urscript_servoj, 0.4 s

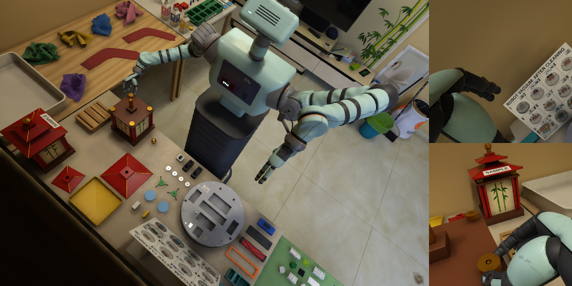R joints -35 24 30 94 117 -53 -1, 222 -483 192, 49 64 -58, 79 -61 0, 8, tips 11 25 104, 13 54 105, 5 38 53. L joints 12 138 10 121 135 -61 57, 363 291 641, 1 0 -100, -100 -1 -1, 81, tips 13 10 103, 18 -89 104, 3 -90 105. Torso joints 438. Base. Camera 816 235 1320, -51 -15 -85, -59 77 22
servoj([-0.6176, 0.4249, 0.5241, 1.6435, 2.0423, -0.9226, -0.0115]) # right
rq_move(229) # right
set_thumb([0.011, 0.025, 0.104]) # right
set_index([0.013, 0.054, 0.105]) # right
set_middle([0.005, 0.038, 0.053]) # right
servoj([0.2024, 2.4098, 0.1743, 2.1181, 2.3571, -1.0612, 0.9957]) # left
rq_move(0) # left
set_thumb([0.013, 0.010, 0.103]) # left
set_index([0.018, -0.089, 0.104]) # left
set_middle([0.003, -0.090, 0.105]) # left
set_torso([0.438])
set_base([0.000, 0.000, 0.0000])

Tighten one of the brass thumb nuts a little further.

servoj([-0.6156, 0.4258, 0.5240, 1.6386, 2.0492, -0.9286, -0.0150]) # right
rq_move(219) # right
set_thumb([0.012, 0.022, 0.104]) # right
set_index([0.013, 0.056, 0.105]) # right
set_base([0.000, 0.000, 0.0004])
